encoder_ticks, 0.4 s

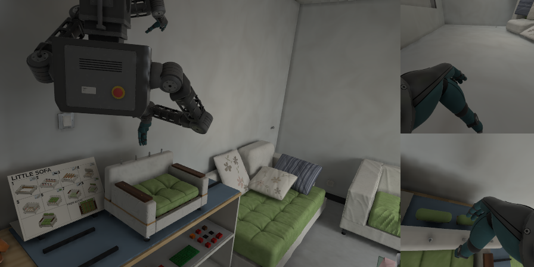R joints 36 36 -60 109 36 -83 38, 443 -104 386, -30 -15 -94, 89 33 -33, 78, tips 15 0 125, 21 93 126, 4 93 125, -12 94 122. L joints 133 -8 -84 68 57 -89 20, 530 -138 1039, 67 51 -54, -71 65 -27, 96, tips 15 12 123, 21 -106 124, 4 -106 125, -13 -107 122. Torso joints 713. Base. Camera -1083 -261 864, 96 -11 -25, -9 -99 9
2455,2452,1363,3291,2453,1099,2484,78,15,0,125,21,93,126,4,93,125,-12,94,122,3564,1955,1095,2822,2700,1038,2272,96,15,12,123,21,-106,124,4,-106,125,-13,-107,122,713,0,0,2048

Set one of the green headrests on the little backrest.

2454,2455,1364,3293,2453,1100,2484,78,15,0,125,21,93,126,4,93,125,-12,94,122,3564,1953,1095,2819,2700,1038,2272,96,15,12,123,21,-106,124,4,-106,125,-13,-107,122,713,-31,30,2159
